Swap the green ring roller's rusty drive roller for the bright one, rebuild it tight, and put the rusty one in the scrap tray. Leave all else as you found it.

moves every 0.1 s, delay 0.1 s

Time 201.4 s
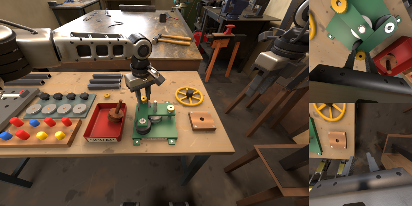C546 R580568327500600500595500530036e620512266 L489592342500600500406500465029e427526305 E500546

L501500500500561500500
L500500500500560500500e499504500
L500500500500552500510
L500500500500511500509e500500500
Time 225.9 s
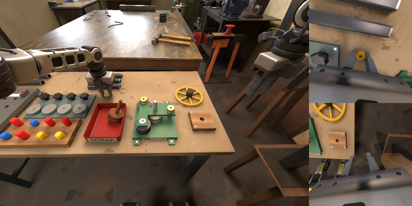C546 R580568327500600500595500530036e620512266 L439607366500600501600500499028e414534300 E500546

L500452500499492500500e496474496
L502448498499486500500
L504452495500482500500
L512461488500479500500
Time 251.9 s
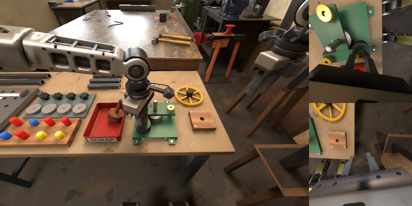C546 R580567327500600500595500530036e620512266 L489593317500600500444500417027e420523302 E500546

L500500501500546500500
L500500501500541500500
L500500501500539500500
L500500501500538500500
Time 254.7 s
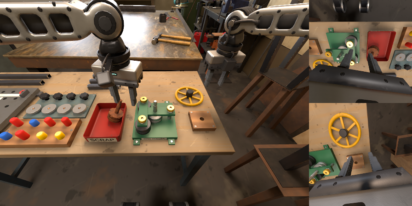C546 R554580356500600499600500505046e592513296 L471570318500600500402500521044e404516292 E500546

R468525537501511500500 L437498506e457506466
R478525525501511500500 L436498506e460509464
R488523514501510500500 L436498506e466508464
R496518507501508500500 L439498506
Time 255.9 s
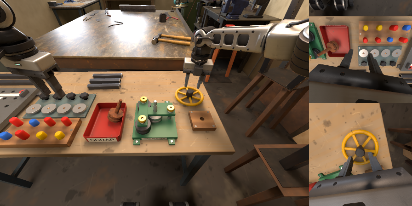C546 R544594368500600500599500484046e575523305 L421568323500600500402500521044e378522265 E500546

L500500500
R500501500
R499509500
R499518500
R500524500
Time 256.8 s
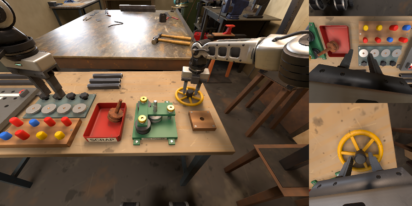C546 R543605368500600500599500484046e574530306 L421568323500600500402500521044e379522265 E500546

hold
R499500500500500500460
R499500500500500500460
R500500500500500500460
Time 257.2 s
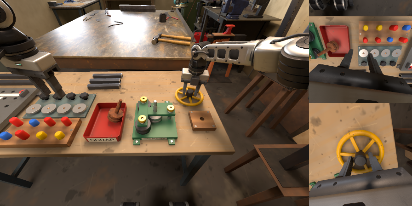C546 R543606368500600500599500484034e574530306 L421568323500600500402500521044e378522265 E500546

R500500500500500500490
R500500500500500500490
R500500500500500500490
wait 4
R500493500
R500483500
R500466500e504479497
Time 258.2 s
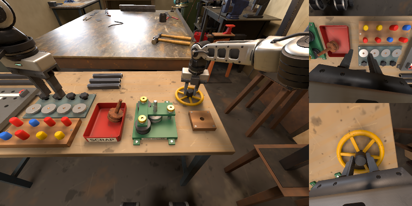C546 R543603368500600500599500484034e574528306 L421568323500600500402500521044e378522265 E500546

R500452500e504471495
R499445499
R498447498
R492455493
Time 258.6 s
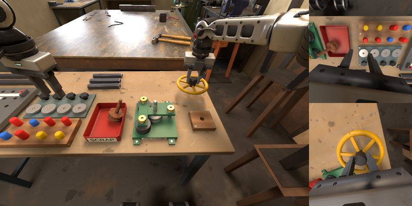C546 R543582368500600500599500484034e575517304 L421568323500600500402500521044e379522265 E500546

R484464486
R474477478
R466488471
R460496465e497484495
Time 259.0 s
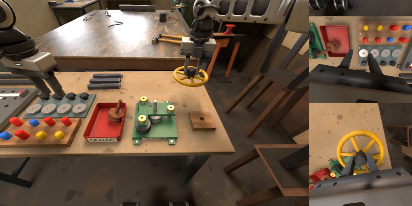C546 R533571359500600500599500484034e576509302 L421568323500600500402500521044e378522265 E500546

R457498462
R455499461
R455499462
R458500463
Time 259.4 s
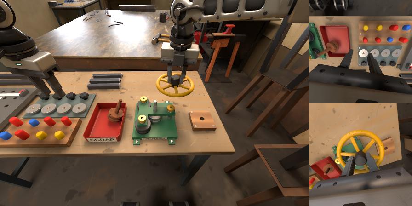C546 R514571342500600500599500484034e572503301 L421568323500600500402500521044e379522265 E500546

R462501466
R471504474e484493500
R481505484
R490506492500501500500
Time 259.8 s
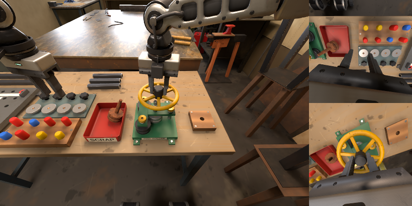C546 R501573331500600500599500484034e565501301 L421568323500600500402500521044e379522265 E500546

R496506496
hold
hold
hold
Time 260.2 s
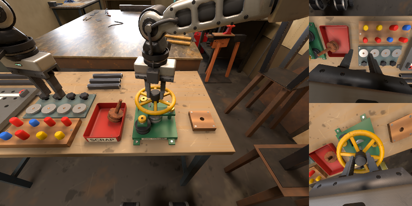C546 R500575330500600500599500483034e564501301 L421568323500600500402500521044e379522265 E500546

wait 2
R500500501
R500501501
R500503501
R500504500
R500504500
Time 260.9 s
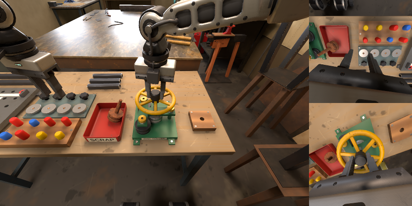C546 R500576330500600500599500483034e564502302 L421568323500600500402500521044e379522265 E500546

R500504500
R500504500
R500505500
R500504500
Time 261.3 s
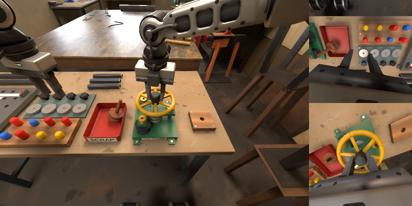C546 R500578330500600500599500483034e564503302 L421568323500600500402500521044e379522265 E500546

R500504500
R500504500
R500504500
R500502500
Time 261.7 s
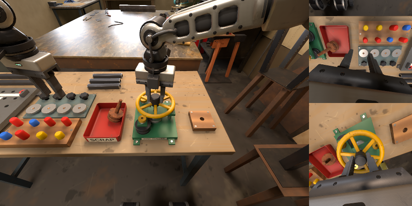C546 R500580330500600500599500483034e563504303 L421568323500600500402500521044e378522265 E500546

hold
hold
R500501500500500500525
hold
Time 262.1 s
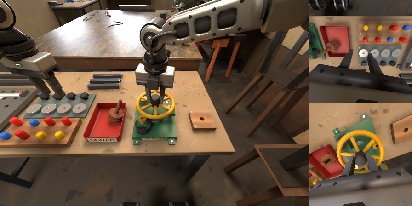C546 R500581330500600500599500483049e563504303 L421568323500600500402500521044e378523265 E500546

hold
R500500500
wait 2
R500492500
R501482500
R504469500
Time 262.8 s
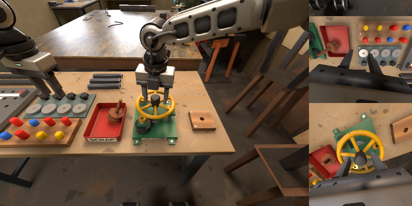C546 R500579330500600500599500483059e564503302 L421568323500600500402500521044e379522265 E500546

R508461500500499500520
R519465498e518482488
R531475498500500500500e528486486
R545487498e539493485
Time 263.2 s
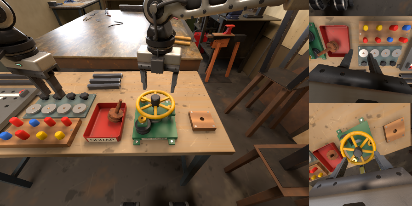C546 R506564330500600500599500484079e572496297 L421568323500600500402500521044e379523265 E500546

R555496497e547500483
R560499497e550504479
R562500496e549507475
R562500497e546509473
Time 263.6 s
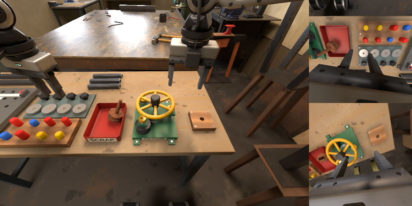C546 R530562329500600500599500484079e593498289 L421568323500600500402500521044e378523265 E500546

R562500497e543511471
R563500497e540513469
R563501496e536515468
R560502496e531517469
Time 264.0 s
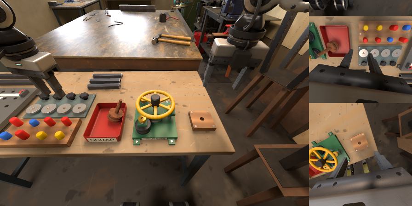C546 R557562328499600500599501484079e611503275 L421568323500600500402500521044e378523265 E500546

R555503497e525517473
R542507498e517514481
R527512499
R513512500
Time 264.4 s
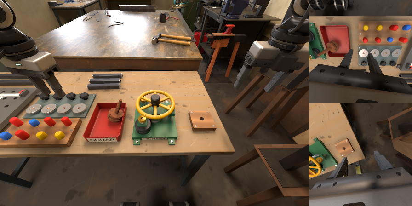C546 R578565326500600500599500484079e619510266 L421568323500600500402500521044e378523265 E500546

R504508500
R500504500
hold
hold
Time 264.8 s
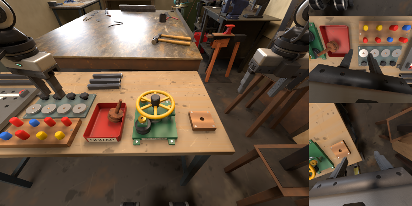C546 R580568326500600500599500484079e620511266 L421568323500600500402500521044e379523265 E500546

hold
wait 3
R500500501
hold
hold
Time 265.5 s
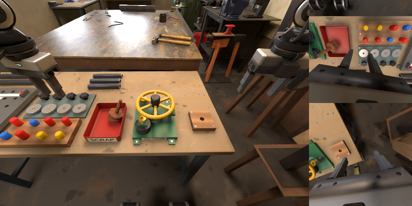C546 R580568327500600500599500484079e620511266 L421568323500600500402500521044e379523265 E500546

hold
hold
hold
hold
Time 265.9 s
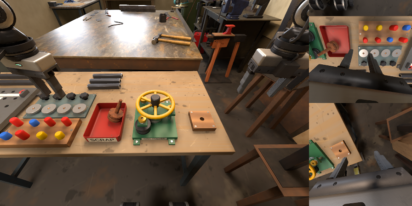C546 R580568327500600500599500484079e620511266 L421568323500600500402500521044e379523265 E500546

hold
hold
hold
hold
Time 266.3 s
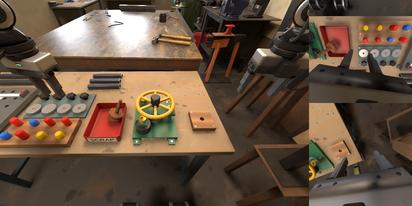C546 R580568327500600500599500484079e620511266 L421568323500600500402500521044e379523265 E500546

done
